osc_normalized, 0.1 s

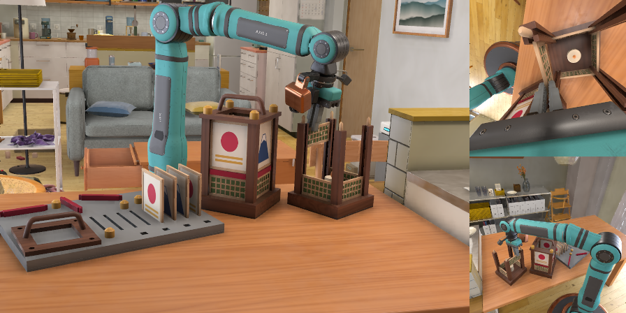R 513 247 223, -21 -2 -98, 93 30 -20, 7. Camera 1846 -696 519, -86 45 -24, 46 89 3

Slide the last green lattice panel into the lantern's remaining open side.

[-0.001, 0.001, -0.073, -0.011, 0.049, 0.004, 0.86]
